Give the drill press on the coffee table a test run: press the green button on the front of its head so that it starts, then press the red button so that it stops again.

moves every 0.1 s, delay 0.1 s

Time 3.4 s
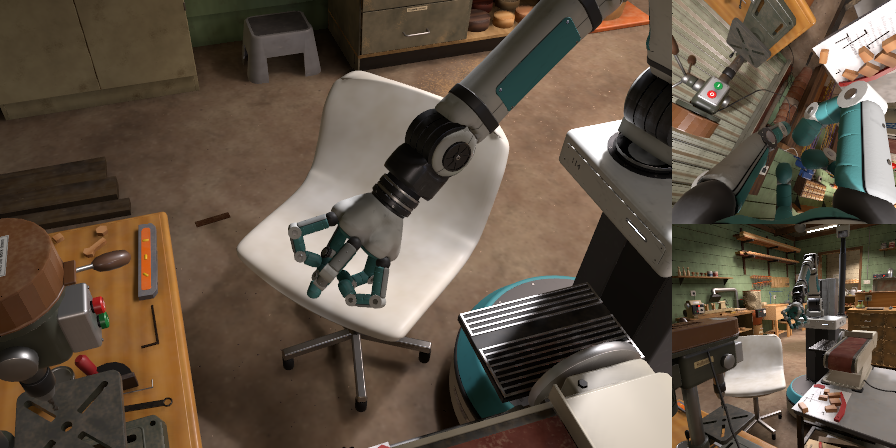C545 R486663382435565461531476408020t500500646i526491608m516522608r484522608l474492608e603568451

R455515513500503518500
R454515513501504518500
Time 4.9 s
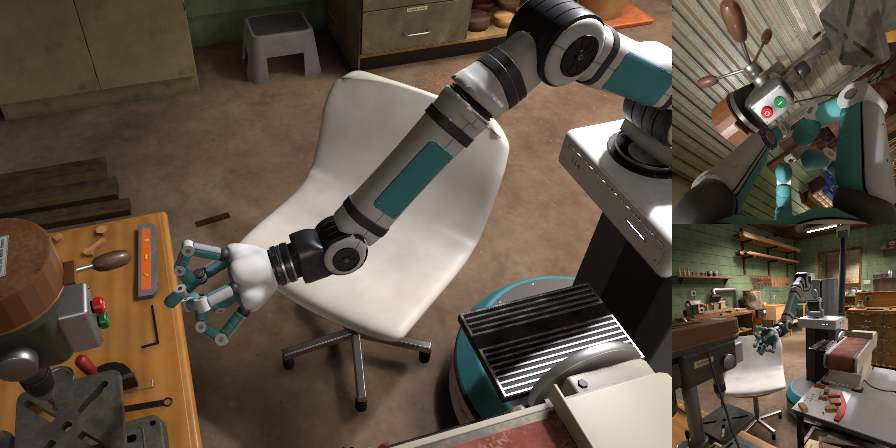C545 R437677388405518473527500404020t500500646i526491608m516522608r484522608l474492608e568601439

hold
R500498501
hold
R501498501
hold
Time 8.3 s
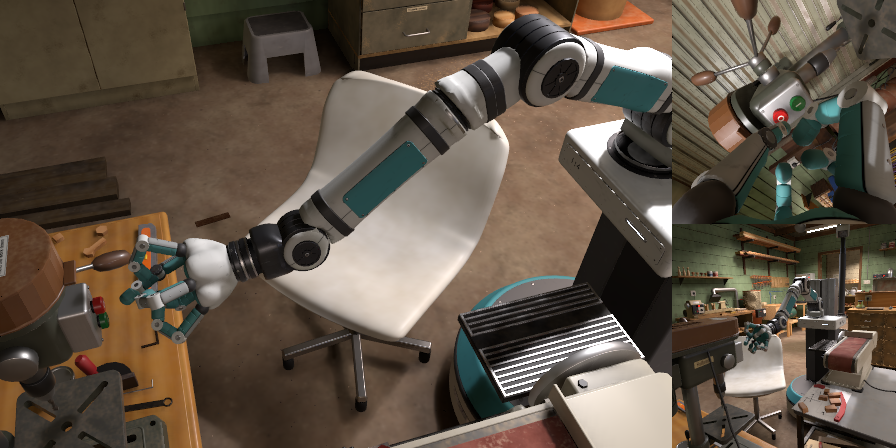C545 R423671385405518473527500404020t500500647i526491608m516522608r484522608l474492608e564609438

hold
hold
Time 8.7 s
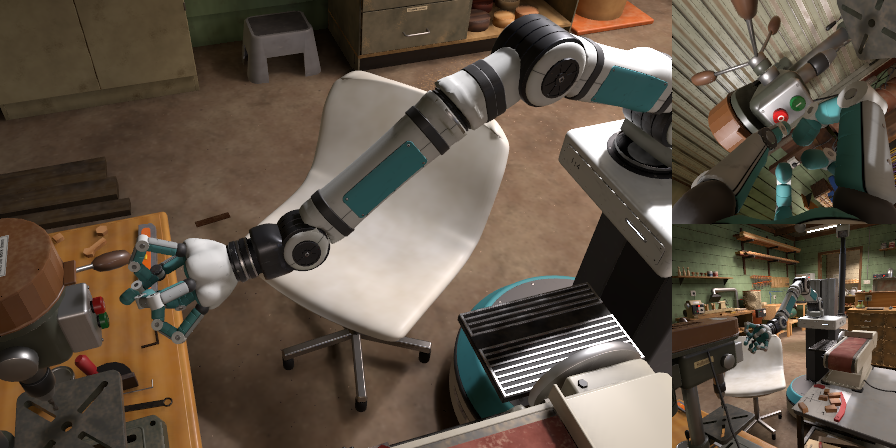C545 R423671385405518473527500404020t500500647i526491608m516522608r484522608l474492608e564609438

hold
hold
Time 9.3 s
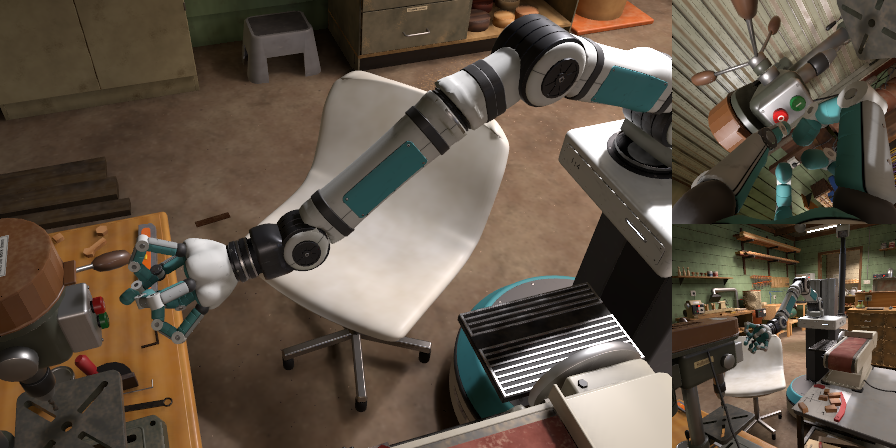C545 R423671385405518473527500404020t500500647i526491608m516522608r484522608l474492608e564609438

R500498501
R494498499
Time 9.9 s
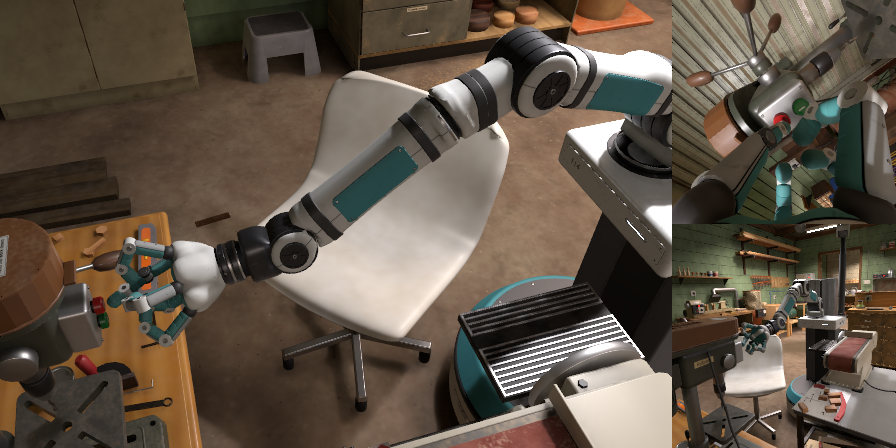C545 R418671384405518473527500404020t500500647i526491608m516522608r484522608l474492608e561614437

hold
Rt500498501
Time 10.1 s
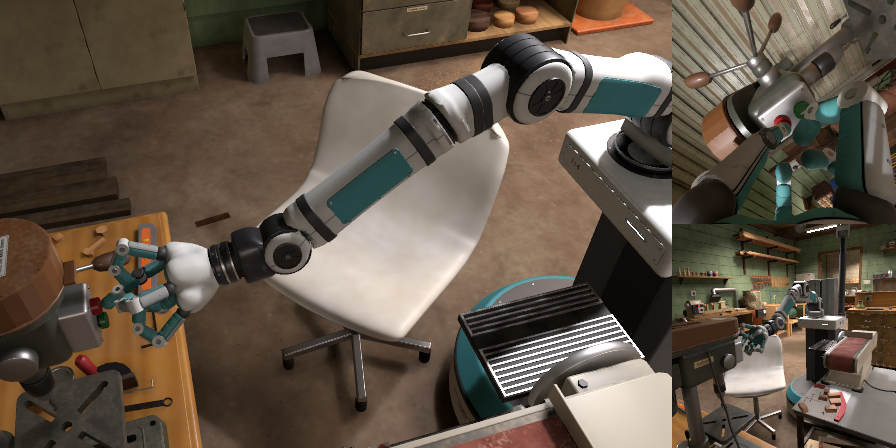C545 R417671383405518473527500404021t500502646i526491608m516522608r484522608l474492608e561616437

hold
hold
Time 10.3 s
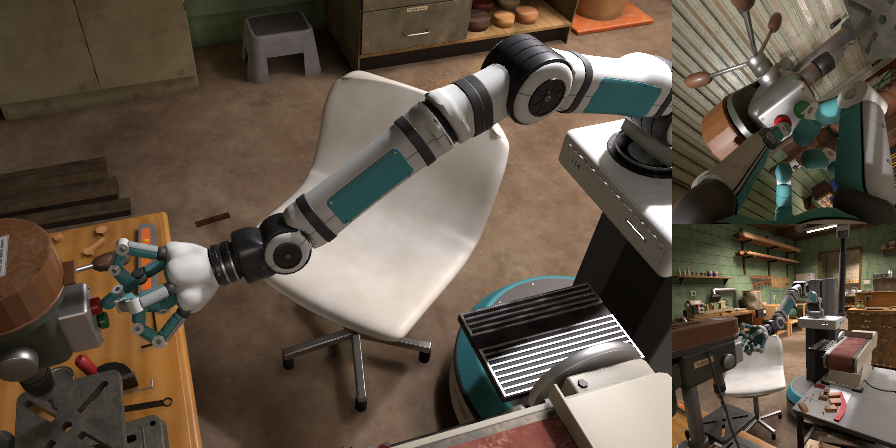C545 R417671383405518473527500404021t500501646i526491608m516522608r484522608l474492608e561616437

R512498504t500497501
R525498508
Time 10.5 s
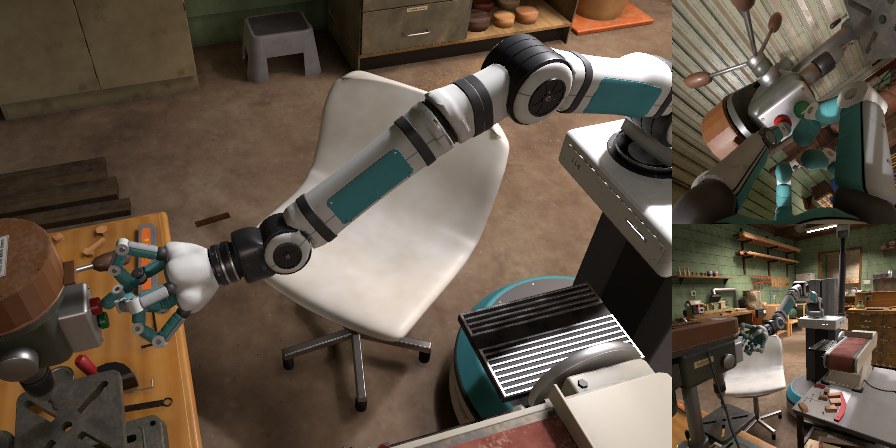C545 R417671383405518473527500404021t500501646i526491608m516522608r484522608l474492608e562614438

R538497512
R547496514t500501500
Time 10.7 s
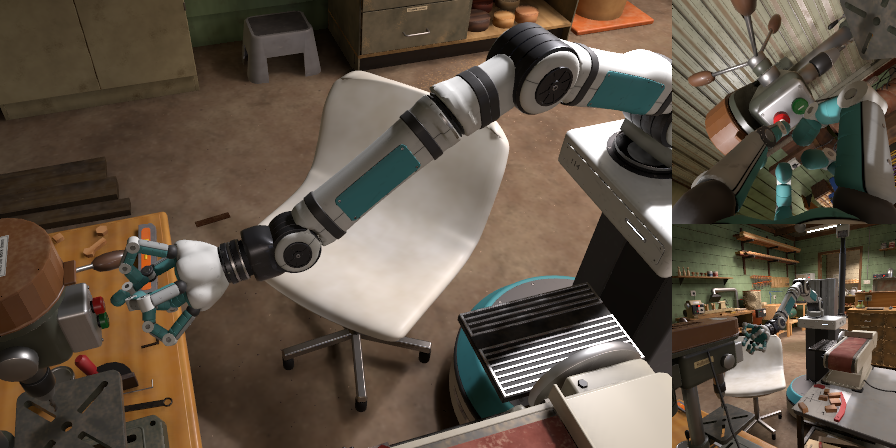C545 R422670385405518473527500404021t500499647i526491608m516522608r484522608l474492608e563610438

R551493515
R549492515
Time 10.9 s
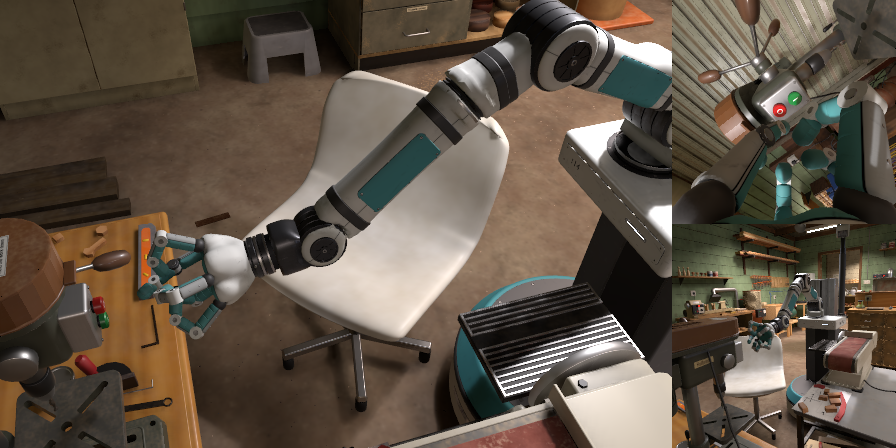C545 R432670387405517473528500404021t500499647i526491608m516522608r484522608l474492608e568601439

R542492513
R533493510
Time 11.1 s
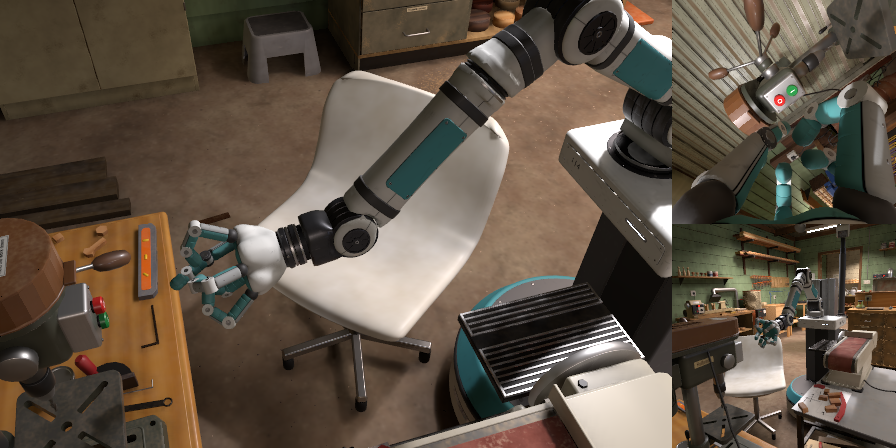C545 R445668391405517473527500404020t500500647i526491608m516522608r484522608l474492608e576590442

R519495506
R507498503
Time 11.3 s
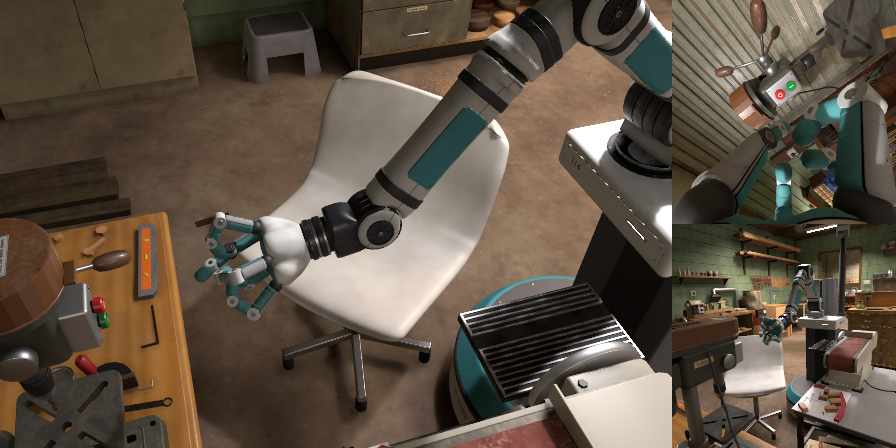C545 R450667393405517473527500404020t500500647i526491608m516522608r484522608l474492608e578588442

hold
hold
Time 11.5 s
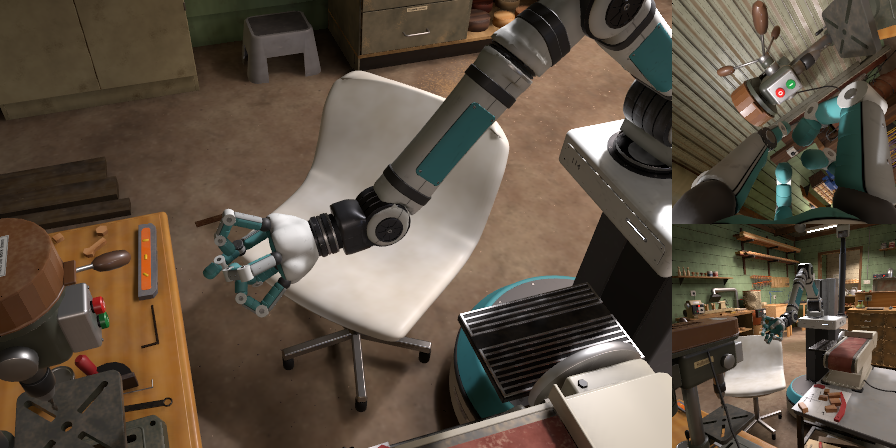C545 R452667393405518473527500404020t500500647i526491608m516522608r484522608l474492608e579587443

hold
Ri500500501r500500501
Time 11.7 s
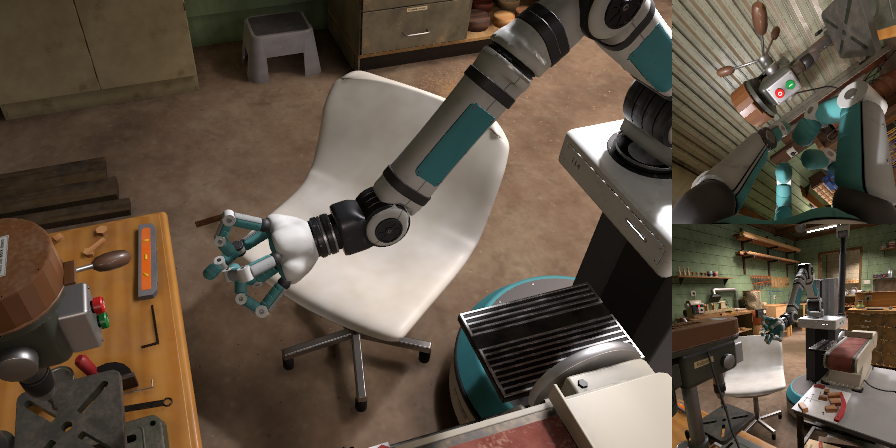C545 R451667393405518473527500404020t500500647i526491608m516522608r484522608l474492608e579587443

Rt500487505i503499511m502503511r498503511l497499511
Rt500457510i519494531m512516531r488516531l481494531
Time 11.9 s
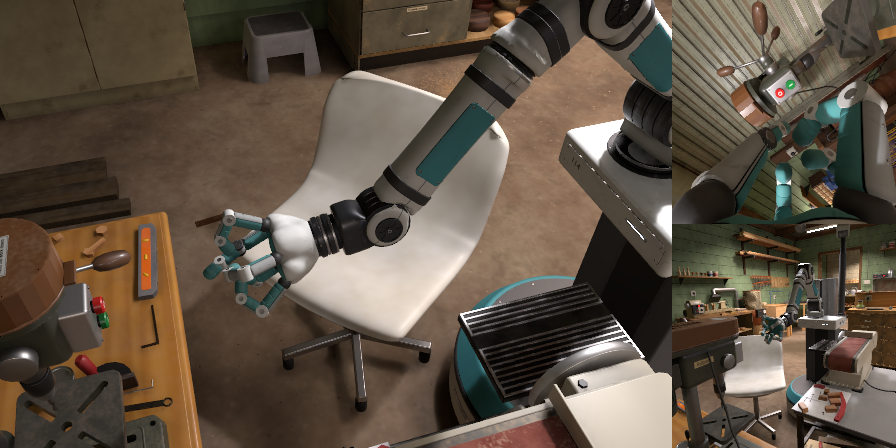C545 R452667393405518473527500404020t500500647i526491608m516522608r484522608l474492608e579587443

Rt500434506i544486537m527537537r473537537l456486537
Rt500428495i553483525m533545525r468545525l447483525
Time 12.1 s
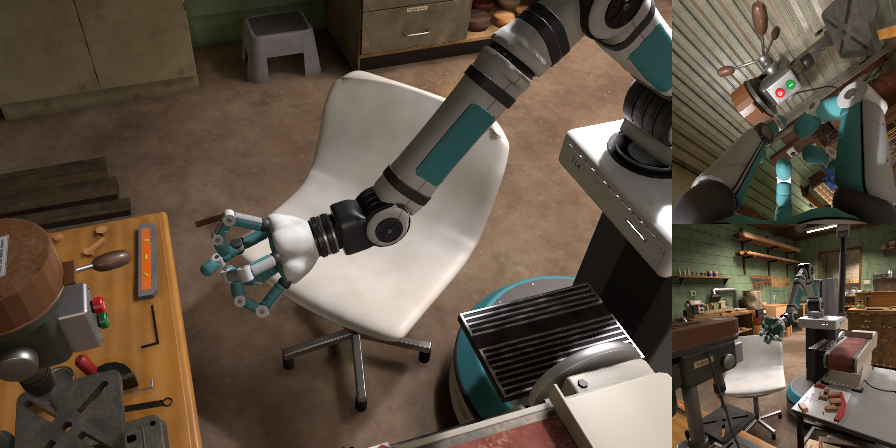C545 R452667393405518473527500404038t500483653i530490623m519526623r481526623l470490623e579587443

Ri537488508m523532508r477531508l463488508
Rt500476492i520494499m513517499r488517499l480493499
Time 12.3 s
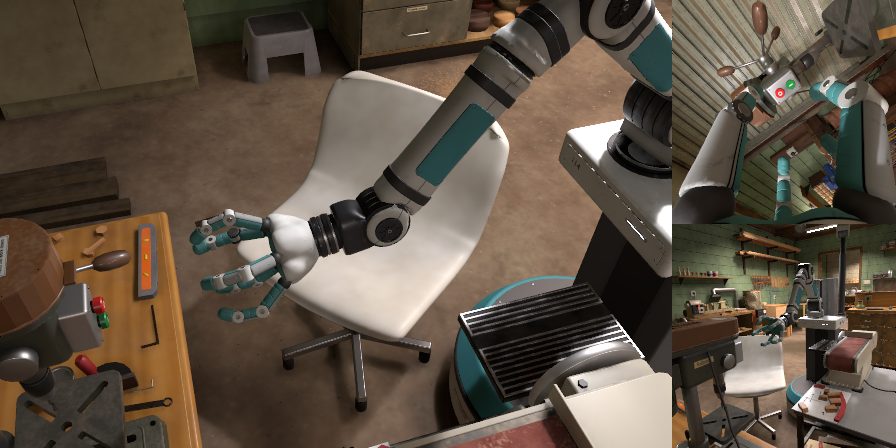C545 R452667393405518473527500404120t500434655i566479648m540556648r459556648l434479648e579587443

Rt500492496r495506498
Ri504499499m502503499
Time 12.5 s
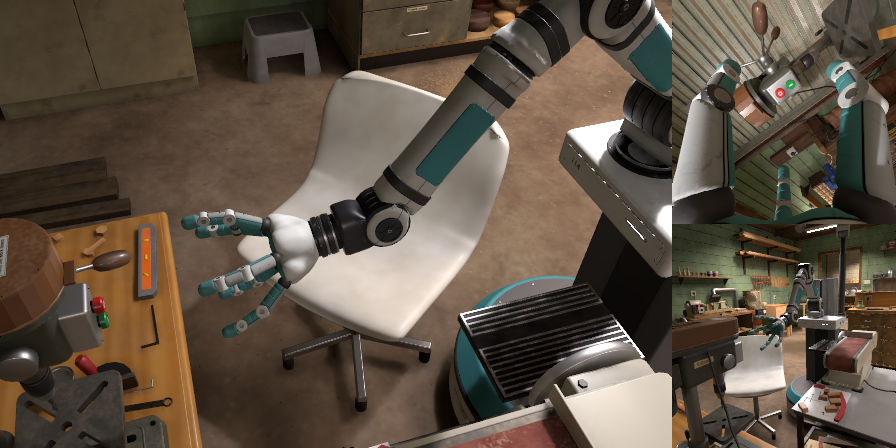C545 R452667393405518473527500404157t500413648i582473648m551570648r449569648l418474648e579587443

hold
Rr500501500
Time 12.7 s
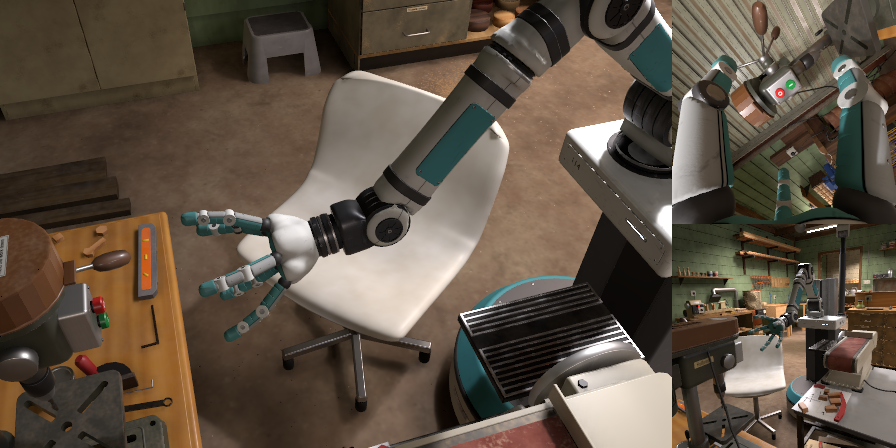C545 R452667393405518473527500404158t500410647i585472647m553572647r447572647l414472647e579587443

hold
hold
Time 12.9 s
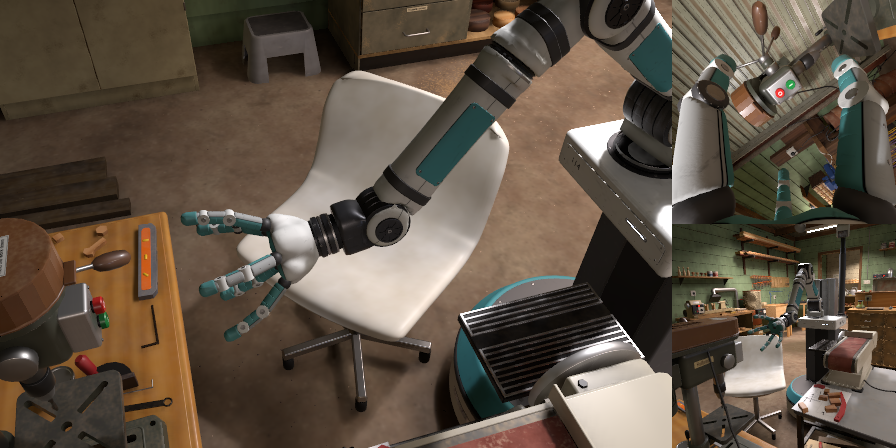C545 R452667393405518473527500404158t500410646i586472647m553572647r447572647l414472647e579587443

hold
hold
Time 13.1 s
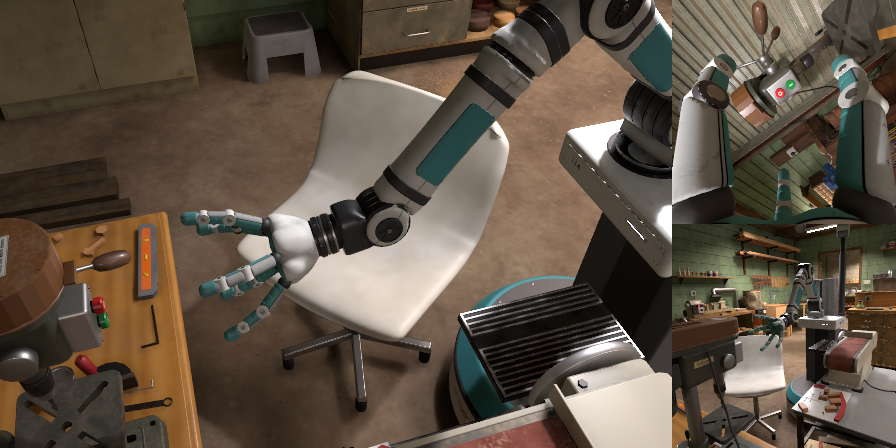C545 R452667393405518473527500404158t500410646i586472647m553573647r447573647l414472647e579587443

hold
hold
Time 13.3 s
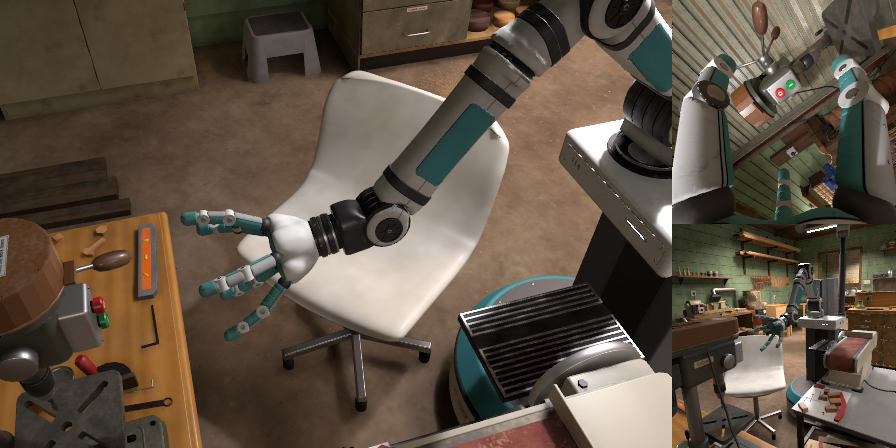C545 R452667393405518473527500404158t500410646i586472647m553573647r447573647l414472647e579587443

hold
hold
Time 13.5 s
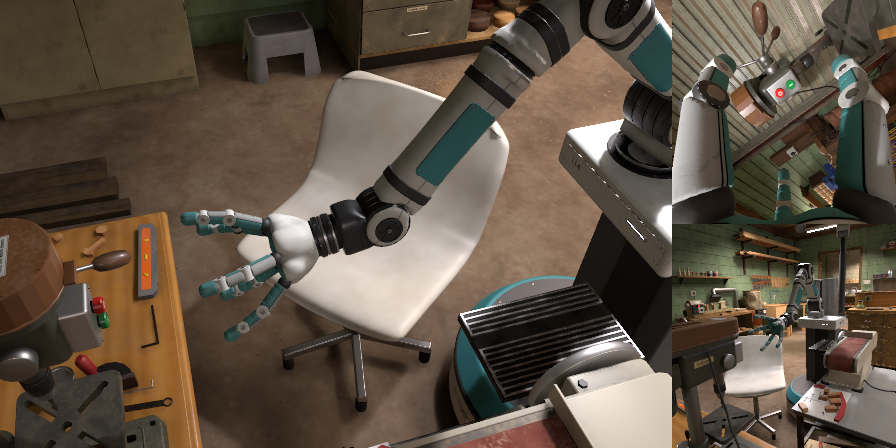C545 R452667393405518473527500404158t500410646i586472647m553573647r447573647l414472647e579587443

done
